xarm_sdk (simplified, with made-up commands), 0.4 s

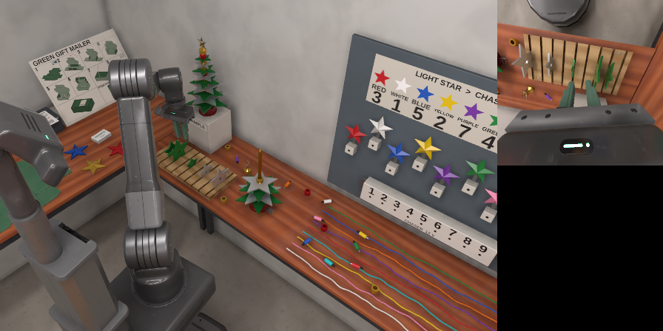R 524 267 155, -4 -11 -99, -9 99 -10, 20. Base. Camera -365 -581 1112, 62 39 -68, 53 -85 0
arm.set_servo_cartesian([523.7, 267.5, 155.0, -174.2, -2.9, -175.3])
arm.set_gripper_position(157)
base.move(0.0, 0.0, 0.0)

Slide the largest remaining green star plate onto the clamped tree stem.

arm.set_servo_cartesian([529.2, 305.8, 132.6, -179.8, 0.0, -188.5])
base.move(0.1, 0.1, 0.0)
